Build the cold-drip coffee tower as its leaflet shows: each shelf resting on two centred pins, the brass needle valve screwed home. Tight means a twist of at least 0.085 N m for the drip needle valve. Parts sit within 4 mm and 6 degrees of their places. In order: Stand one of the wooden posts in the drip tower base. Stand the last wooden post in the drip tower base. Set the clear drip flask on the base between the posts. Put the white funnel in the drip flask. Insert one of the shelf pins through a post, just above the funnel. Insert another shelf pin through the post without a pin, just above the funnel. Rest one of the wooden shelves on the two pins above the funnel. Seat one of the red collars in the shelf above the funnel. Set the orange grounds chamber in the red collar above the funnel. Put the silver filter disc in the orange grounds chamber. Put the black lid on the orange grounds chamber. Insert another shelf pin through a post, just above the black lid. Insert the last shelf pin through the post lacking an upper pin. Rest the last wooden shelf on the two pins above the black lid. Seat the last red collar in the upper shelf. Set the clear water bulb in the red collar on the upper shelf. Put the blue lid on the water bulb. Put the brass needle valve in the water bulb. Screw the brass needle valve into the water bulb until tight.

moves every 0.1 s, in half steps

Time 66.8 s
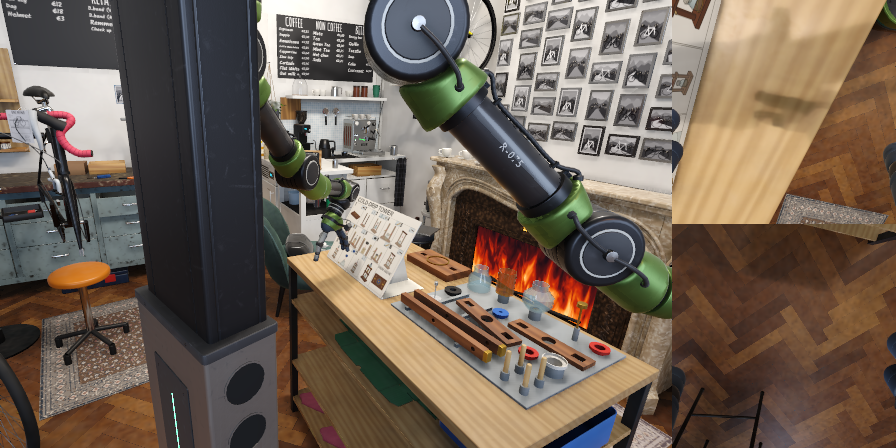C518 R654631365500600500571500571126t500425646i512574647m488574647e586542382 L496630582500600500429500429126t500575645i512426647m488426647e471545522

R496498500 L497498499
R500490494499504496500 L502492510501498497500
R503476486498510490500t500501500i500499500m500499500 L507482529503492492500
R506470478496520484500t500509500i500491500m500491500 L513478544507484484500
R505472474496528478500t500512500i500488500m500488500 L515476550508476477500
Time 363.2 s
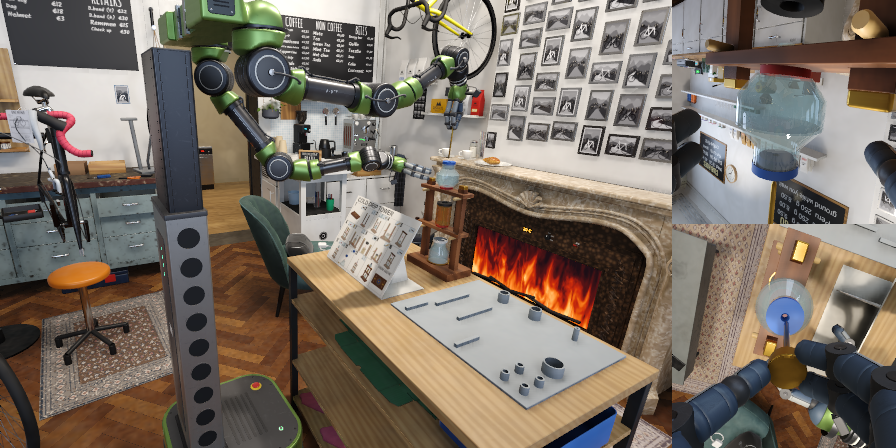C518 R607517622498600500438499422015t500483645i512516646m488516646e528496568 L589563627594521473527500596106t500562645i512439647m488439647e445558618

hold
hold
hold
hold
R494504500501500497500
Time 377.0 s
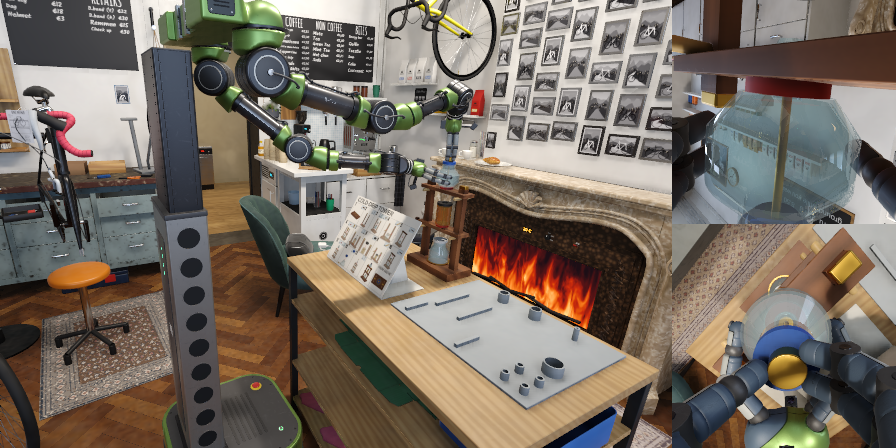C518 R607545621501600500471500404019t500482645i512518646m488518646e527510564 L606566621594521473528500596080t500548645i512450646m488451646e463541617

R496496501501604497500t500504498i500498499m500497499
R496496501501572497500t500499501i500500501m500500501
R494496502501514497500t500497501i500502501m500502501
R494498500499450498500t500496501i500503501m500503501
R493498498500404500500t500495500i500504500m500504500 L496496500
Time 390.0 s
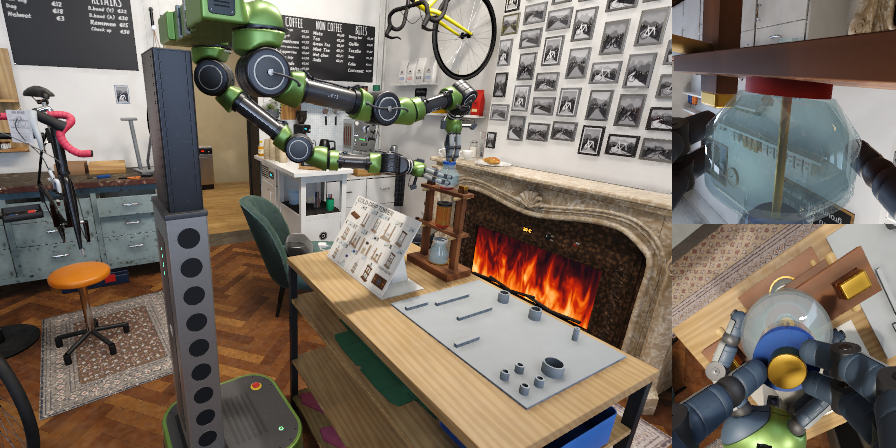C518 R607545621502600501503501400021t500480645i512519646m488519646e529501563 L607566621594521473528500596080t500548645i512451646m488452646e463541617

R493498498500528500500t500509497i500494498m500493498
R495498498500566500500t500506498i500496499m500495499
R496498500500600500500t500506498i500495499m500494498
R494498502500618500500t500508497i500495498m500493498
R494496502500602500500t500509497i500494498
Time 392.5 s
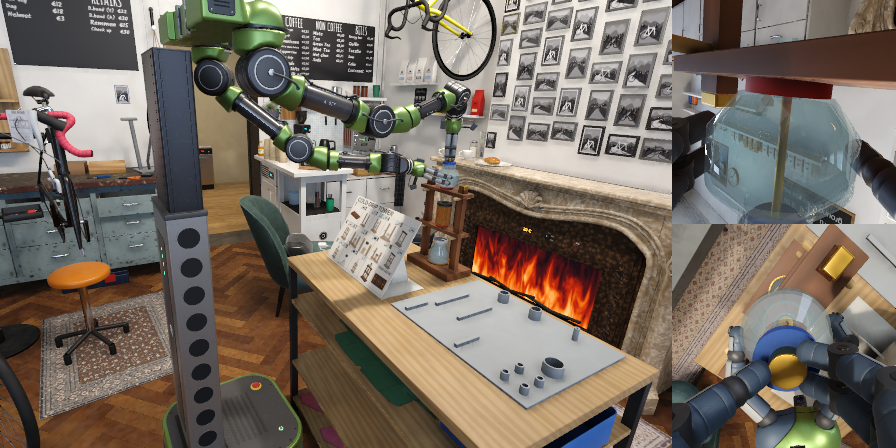C518 R607546621501600500460501408016t500483644i512516646m488517646e526511564 L607566621594521473528500596080t500548645i512451646m488451646e463541617

R496496501499600498500t500503499i500497499m500497499
R496496501499564498500t500500499i500500499m500500499
R496496501499502498500t500498500i500502500m500502500
R494498500500440500500t500497500i500503500m500503500
R493498498500396500500i500503500m500503500
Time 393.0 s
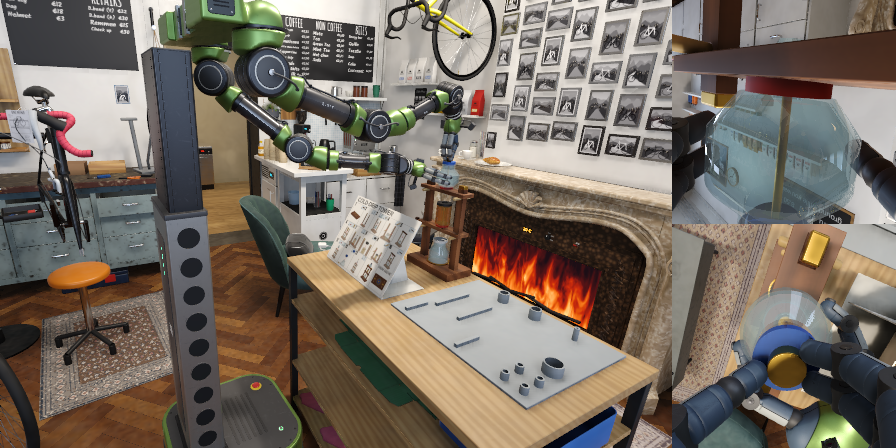C518 R607546621501600499448500415022t500480645i512519646m488519646e524515565 L606566621594521473528500596080t500548645i512451646m488452646e463541617

R493498498502376499500t500499501i500500501m500499501
R494496500504396499500t500502500i500498500m500498500
R494494500504432499500t500508498i500494499m500493499
R492496501503468501500t500503500i500497500m500497500
Rt500502499i500498499m500497499
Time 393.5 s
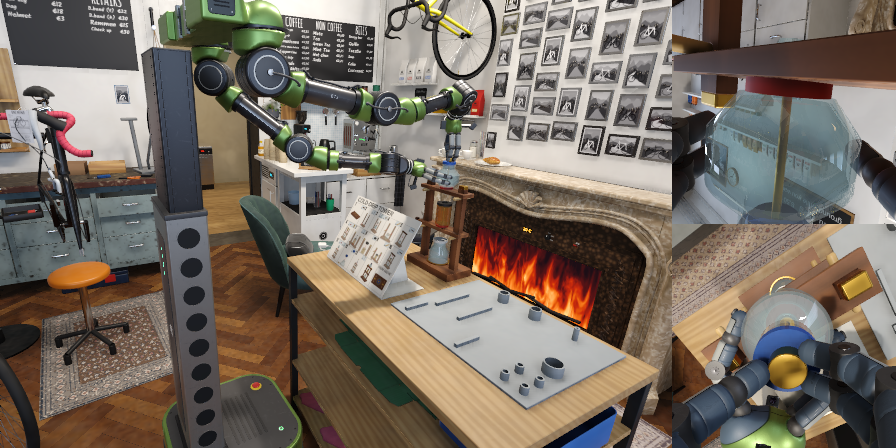C518 R607546622502600501503501400019t500482645i512518646m488518647e529502563 L607566621594521473528500596080t500548645i512451646m488452646e463541617

R493496498500524500500t500506498i500494498m500493498
R495498498500564500500t500511496i500491497m500490496
R496498500500596500500t500511496
R496496500500616500500t500509497i500493498m500491497
R494496502499608498500t500505498i500497499m500496499
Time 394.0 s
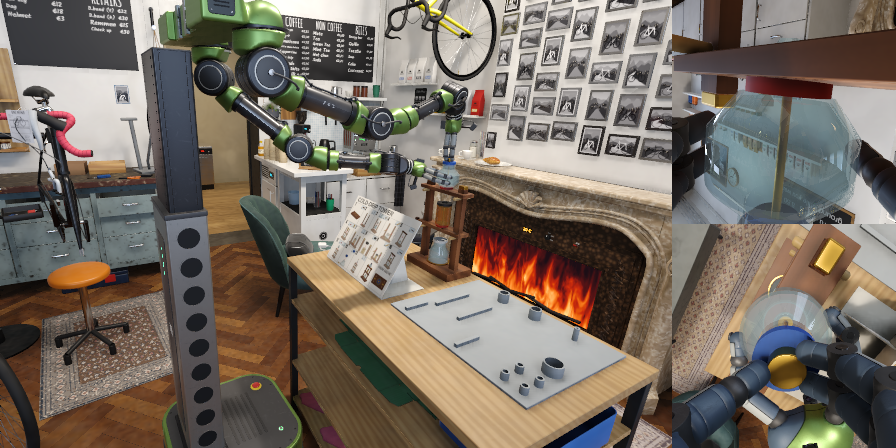C518 R607546621501600500449500414017t500483644i512516646m488516646e525513564 L607566621594521473528500596080t500548645i512451646m488452646e463541617

R496496501499576498500t500501500i500499500m500499500
R494496502499522498500t500498500i500502500m500502500
R496498500499458498500t500497500i500503500m500503500
R495498498500408500500t500496500i500504500m500504500
R495498498500380500500m500503500
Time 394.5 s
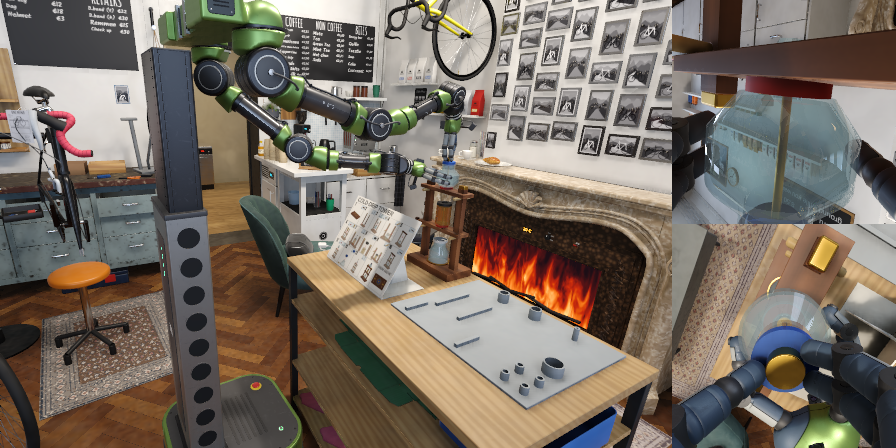C518 R607546621501600499459500409024t500479645i512520646m488520647e524514565 L606566621594521473528500596080t500548645i512451646m488452646e463541617

R494496500502388499500t500500501i500499500m500499499
R494496502504422499500t500507499i500494499m500493499
R492496501504458500500t500504500i500496500m500496500
Rt500501500i500499500m500499500
R493496498500512500500t500505498i500497499m500496498
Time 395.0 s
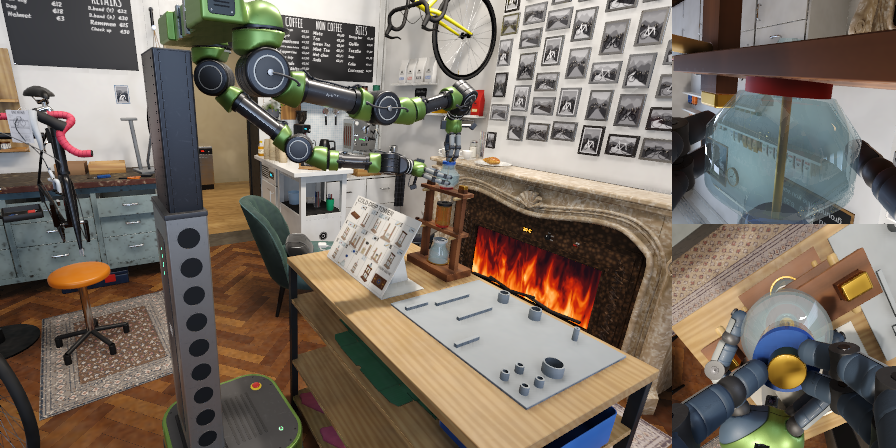C518 R607546621502600501503501400020t500481645i512518646m488518646e529502563 L607566621594521473528500596080t500548645i512451646m488452646e463541617

R493496498500552500500t500511496i500492497m500492497
R496498500500586500500t500513495i500491497m500490497
R496496500500612500500t500513495i500490497m500489497
R494496502500614500500t500509497i500494498m500493498
R494496502499586498500t500502499i500499499m500498499
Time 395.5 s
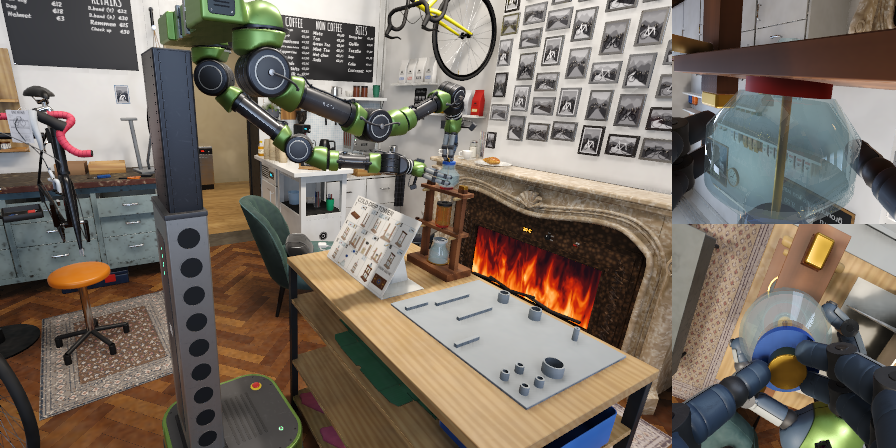C518 R607546621501600500440501420016t500483644i512516646m488517646e524515565 L606566621594521473528500596080t500548645i512451646m488452646e463541617

R497496503501542497500t500499500i500501500m500501500
R496498501499476498500t500497500i500503500m500503500
R496498500500420500500t500497500i500503500m500503500
R495498498500386500500
R493496498502382499500t500502501i500498501m500497500
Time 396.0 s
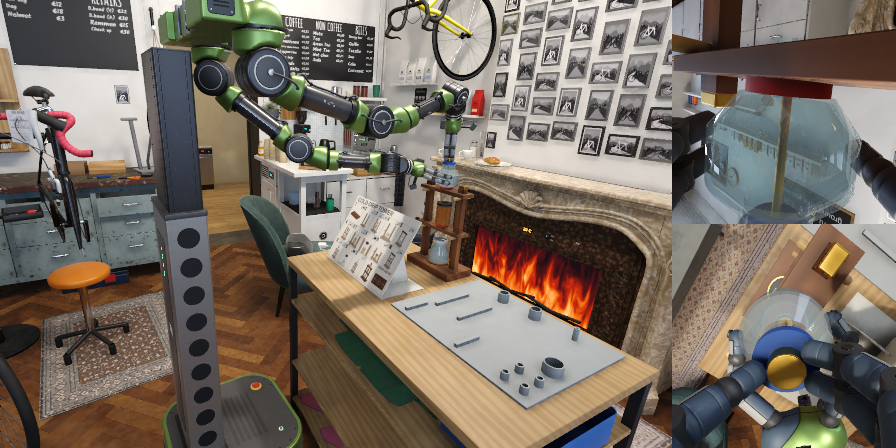C518 R607546621501600499472500404024t500479644i512520646m488520646e526512564 L607566621594521473528500596080t500548645i512451646m488452646e463541617

R494496500502410499500t500502500i500498500m500497500
R492494501502448499500t500508498i500494499m500493498
R492496501503478501500t500501500i500499500m500499500
R491496499503500501500t500505499i500496499m500496499
R493496498500540500500t500508497i500492498m500492498
